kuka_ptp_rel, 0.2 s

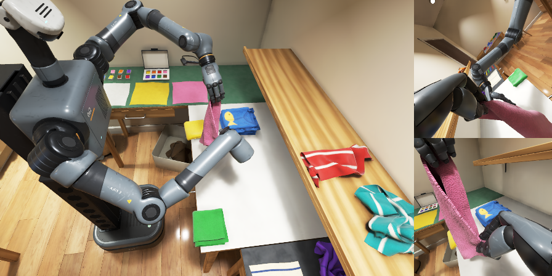R joints 41 28 -24 86 84 -79 10, 581 -21 1016, -53 45 -72, 72 69 -9, 0, tips 17 38 124, 24 51 125, 6 49 125, -13 48 121. L joints 94 77 -79 114 127 -39 -44, 561 53 1190, 28 -21 -94, -3 97 -23, 0, tips 14 -40 123, 24 -48 124, 6 -51 125, -13 -48 121. Torso joints 722. Base. Camera 402 -578 1721, 14 62 -77, 99 -16 5

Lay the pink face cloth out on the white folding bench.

R: PTP_REL {A1 -1.58, A2 1.88, A3 0.32, A4 4.12, A5 -1.60, A6 0.47, A7 1.49}
L: PTP_REL {A1 2.10, A2 0.97, A3 -2.59, A4 2.63, A5 -4.68, A6 2.43, A7 7.27}
